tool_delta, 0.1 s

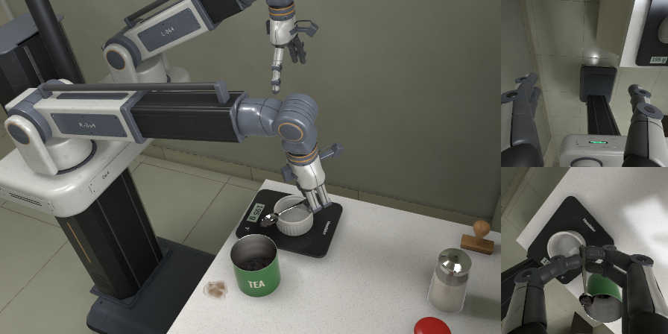R 33 696 693, 6 98 17, 41 13 -90, 3, tips 0 -12 130, 12 8 131, -12 8 131. L 16 583 1036, 1 100 0, -44 0 -90, 126, tips 0 75 145, 12 -74 147, -12 -74 147. Camera 827, -9 65 76, 99 13 0

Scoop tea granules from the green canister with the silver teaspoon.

R540477512501504500497t500504498i500497499m500498498 L500500500
